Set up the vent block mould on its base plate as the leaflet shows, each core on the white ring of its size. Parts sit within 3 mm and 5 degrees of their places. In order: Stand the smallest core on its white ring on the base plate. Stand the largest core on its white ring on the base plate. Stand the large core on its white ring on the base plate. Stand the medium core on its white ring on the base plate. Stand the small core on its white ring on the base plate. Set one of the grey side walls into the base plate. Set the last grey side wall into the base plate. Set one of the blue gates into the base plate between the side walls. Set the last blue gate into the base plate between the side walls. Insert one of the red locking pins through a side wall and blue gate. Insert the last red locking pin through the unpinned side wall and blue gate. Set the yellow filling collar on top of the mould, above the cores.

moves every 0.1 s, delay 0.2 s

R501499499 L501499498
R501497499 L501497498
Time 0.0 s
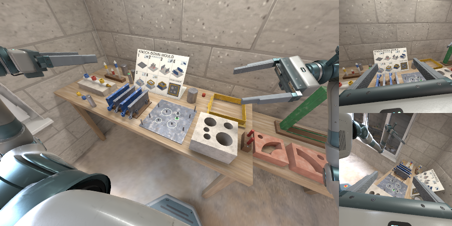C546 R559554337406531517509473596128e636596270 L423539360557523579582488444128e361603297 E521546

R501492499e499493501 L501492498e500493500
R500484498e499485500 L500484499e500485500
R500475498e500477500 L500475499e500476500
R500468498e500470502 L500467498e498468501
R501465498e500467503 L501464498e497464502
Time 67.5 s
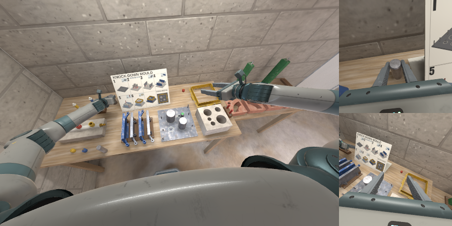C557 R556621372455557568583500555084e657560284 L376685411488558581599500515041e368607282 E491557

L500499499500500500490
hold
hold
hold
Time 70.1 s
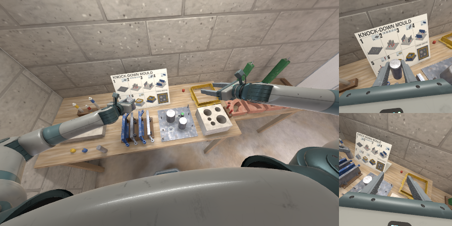C557 R556621372455558568583500555084e657560284 L432653375507558581600500491041e358602272 E491557

L573505471500507499500
L571511469500509499500
L570517468500510499500
L569521467501512499500
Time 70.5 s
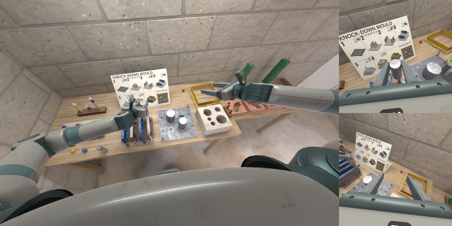C557 R556621372455557568583500555084e657560284 L458653367513558581599500485041e370611280 E491557

L568524466501513500500
L567527466500515500500
L565528466500515500500
L560530468500515499500
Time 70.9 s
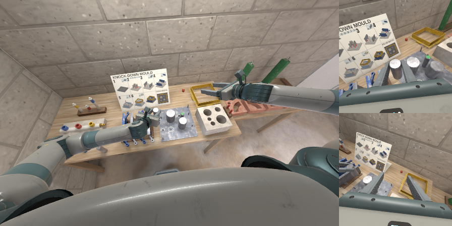C557 R556621372455557568583500555084e657560284 L480660357523557579596500472041e381621282 E491557

L553530471500513499500
L539528478500510500500
L525524485500507500500
L513517492
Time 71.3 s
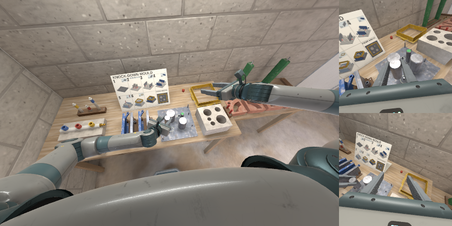C557 R556621372455557568583500555084e657560284 L499670348535557574591500458041e391628282 E491557

L505510495
hold
hold
hold
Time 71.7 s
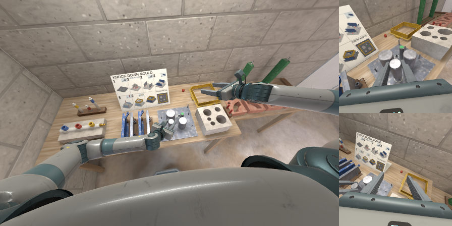C557 R556621372455557568583500555084e657560284 L504676345538557573589500454041e395631281 E491557

hold
L499499499
L499500499
L499502499
L499503499
L499505499
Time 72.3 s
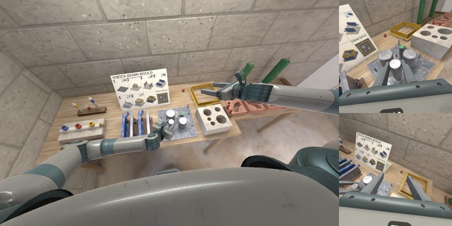C557 R556621372455557568583500555084e657560284 L504676345538557573589500454041e395631280 E491557

L499505499
L499506498
L499505498
L499506499
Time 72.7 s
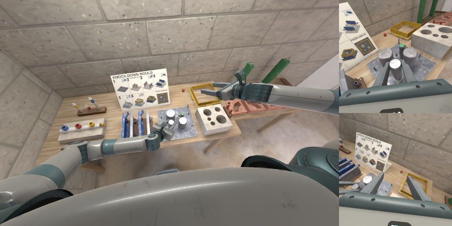C557 R556621372455557568583500555084e657560284 L504678345538557573589500454041e395631280 E491557

L499506499
L499506499
L499506499
L500505499
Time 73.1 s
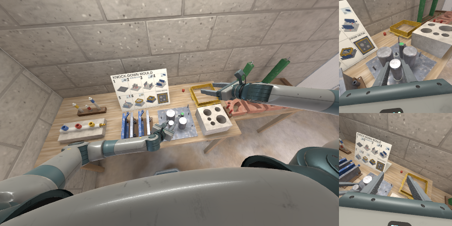C557 R556621372455557568583500555084e657560284 L504680345538557573589500454041e395632279 E491557

L500505499
L500505499
L499506499
hold
